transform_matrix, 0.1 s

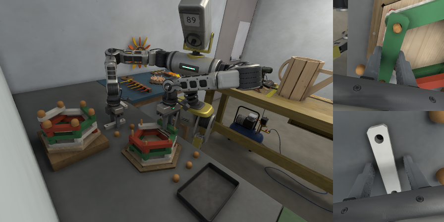R 418 -265 14, 0 0 -100, 24 97 0, 50. L 371 46 108, 0 0 -100, 97 -24 0, 24. Base. Camera 956 367 553, -76 -43 -48, -53 84 9
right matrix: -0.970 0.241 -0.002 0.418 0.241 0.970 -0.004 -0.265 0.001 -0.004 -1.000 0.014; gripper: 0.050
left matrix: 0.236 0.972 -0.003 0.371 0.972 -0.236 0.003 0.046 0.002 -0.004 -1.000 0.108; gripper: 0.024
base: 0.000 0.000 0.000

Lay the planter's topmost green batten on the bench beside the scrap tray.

right matrix: -0.970 0.241 -0.001 0.418 0.241 0.970 -0.003 -0.265 0.000 -0.004 -1.000 0.030
left matrix: 0.237 0.972 -0.002 0.371 0.972 -0.237 0.002 0.046 0.002 -0.002 -1.000 0.127; gripper: 0.000
